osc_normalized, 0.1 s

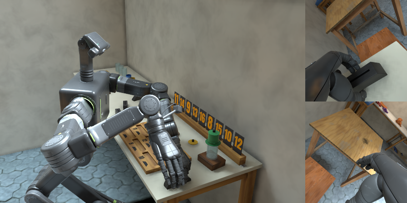R 426 -505 290, 1 1 -100, 57 -82 0, 96, tips 15 -12 123, 21 106 124, 4 106 125, -13 107 122, -28 104 102. L 460 -210 31, 0 0 -100, -53 85 0, 49, tips 15 -15 124, 24 -78 125, 6 -79 126, -10 -41 66, -21 -39 59. Base. Camera 429 -1226 850, -7 92 -40, 100 8 -1

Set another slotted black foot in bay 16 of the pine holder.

[0.000, 0.000, 0.000, 0.000, 0.000, 0.000, -1.00, 0.000, 0.000, 0.000, 0.000, 0.000, 0.000, 0.000, 0.000, 0.000, 0.000, 0.000, 0.000, 0.000, 0.000, 0.000, 0.000, 0.000, 0.000, 0.000, 0.000, 0.000, 0.02, 0.000, -0.015, 0.000, 0.000, 0.016, 0.000, 0.000, 0.019, 0.000, 0.000, 0.000, 0.000, 0.000, 0.000, 0.000, 0.000, 0.000, 0.000]
